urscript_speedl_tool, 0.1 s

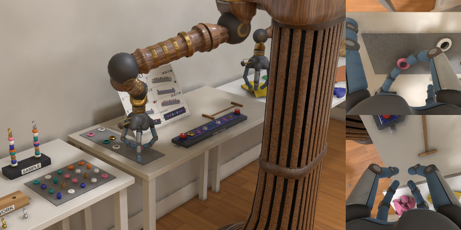R 478 796 2409, 0 100 0, 25 0 97, 42, tips 0 -31 179, 31 1 179, 0 31 179, -31 0 179. L -143 918 1858, 0 100 0, -100 0 -4, 29, tips 0 25 163, 136 0 165, 0 -24 163, -137 0 165. Base. Camera 942, 0 38 93, 100 -1 0

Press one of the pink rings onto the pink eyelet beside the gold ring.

speedl(in_tool([0.000, 0.000, 0.000, 0.00, 0.00, 0.00]), a=5) # right
rq_move(201) # right
set_thumb([0.000, 0.000, 0.000]) # right
set_index([0.000, 0.000, 0.000]) # right
set_middle([0.000, 0.000, 0.000]) # right
set_ring([0.000, 0.000, 0.000]) # right
speedl(in_tool([-0.057, -0.103, -0.102, 0.00, 0.00, 0.00]), a=5) # left
rq_move(236) # left
set_thumb([0.000, -0.011, -0.009]) # left
set_index([-0.026, 0.000, 0.016]) # left
set_middle([0.000, 0.013, -0.009]) # left
set_ring([0.029, 0.000, 0.017]) # left
set_base([0.000, 0.000, 0.00])
